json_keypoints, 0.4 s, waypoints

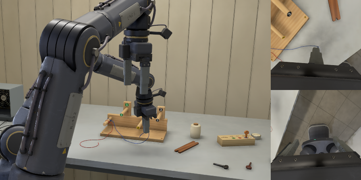R 375 38 1165, 0 0 -100, 0 -100 0, 110. L 571 380 894, 14 12 -98, 7 -99 -11, 0. Camera 42 -769 1347, 37 90 -22, 93 -38 2
{"right": {"points": [375.1, 38.3, 1285.1, 375.0, 103.2, 1165.1, 374.9, -26.8, 1165.2]}, "left": {"points": [553.7, 365.4, 1012.1, 571.2, 370.3, 893.1, 569.9, 390.1, 895.4]}}

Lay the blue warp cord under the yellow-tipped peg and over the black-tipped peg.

{"right": {"points": [375.0, 38.1, 1285.7, 375.0, 103.0, 1165.7, 375.0, -27.0, 1165.7]}, "left": {"points": [578.6, 363.4, 1044.4, 610.9, 377.8, 929.3, 601.0, 395.6, 930.5]}}
